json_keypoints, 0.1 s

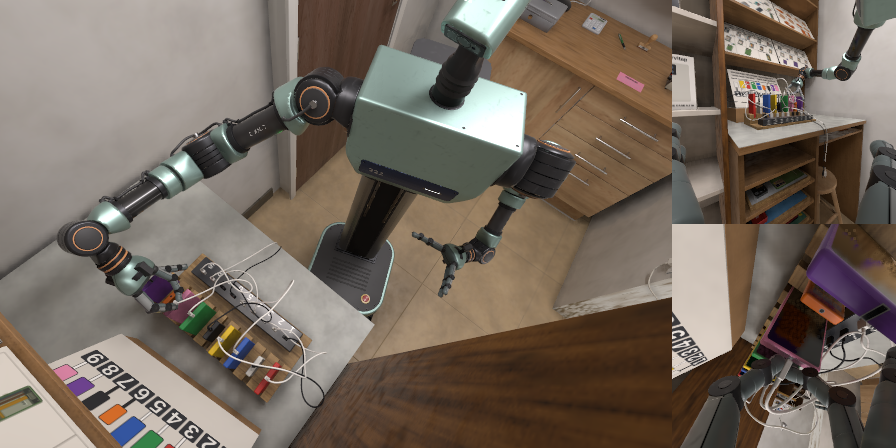R 529 -424 1045, 17 64 -75, -91 -19 -37, 45, tips 0 -7 145, 12 104 128, -12 6 142. L 165 170 947, 56 -80 20, -81 -58 -5, 126, tips 0 96 132, 12 -103 128, -12 -103 128. Base. Camera 585 -99 1848, -44 -3 -90, -31 94 12
{"right": {"points": [507.9, -500.3, 1135.3, 558.5, -417.6, 1057.4, 499.3, -429.8, 1033.2], "thumb": [0.0, -7.1, 144.7], "index": [11.5, 103.6, 128.2], "middle": [-11.5, 6.4, 142.4]}, "left": {"points": [98.3, 266.0, 923.1, 106.0, 127.3, 943.7, 225.0, 211.8, 950.5], "thumb": [0.0, 96.1, 132.4], "index": [11.5, -103.3, 128.0], "middle": [-11.5, -103.3, 128.0]}, "base": [0.0, 0.0, 0.000]}

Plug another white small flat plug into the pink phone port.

{"right": {"points": [506.8, -500.1, 1134.8, 550.2, -418.9, 1053.8, 504.7, -428.4, 1035.4], "thumb": [0.0, 11.3, 134.1], "index": [11.5, 103.6, 128.3], "middle": [-11.5, -6.2, 137.3]}, "left": {"points": [98.3, 266.0, 923.0, 105.9, 127.2, 943.5, 224.9, 211.7, 950.6], "thumb": [0.0, 96.0, 132.5], "index": [11.5, -103.4, 127.9], "middle": [-11.5, -103.4, 127.9]}}
